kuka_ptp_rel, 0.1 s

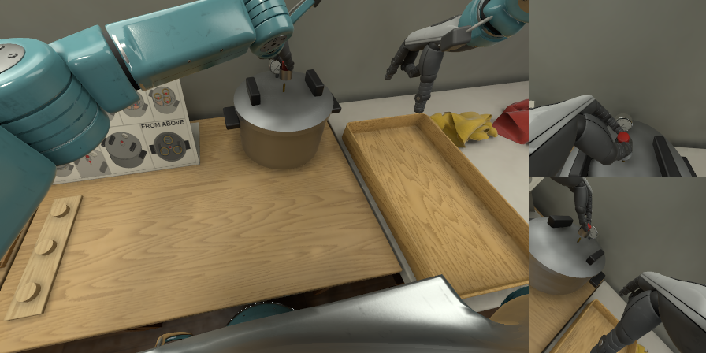R joints 55 66 -18 123 63 -99 36, 469 -366 1069, -1 -7 -100, 100 -3 -1, 66, tips 15 -8 124, 15 102 125, 6 44 75. L joints 101 -9 -88 61 47 -65 116, 636 -167 1058, 24 -57 -79, -92 -39 -1, 8, tips 15 -29 124, 16 -59 125, 6 -45 63. Torso joints 279. Base. Camera 149 -15 1322, 55 -12 -82, -21 -98 0

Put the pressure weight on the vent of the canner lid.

L: PTP_REL {A1 -0.56, A2 0.07, A3 -0.72, A4 0.61, A5 -1.59, A6 0.23, A7 1.13}
L: GRIP(0.0)
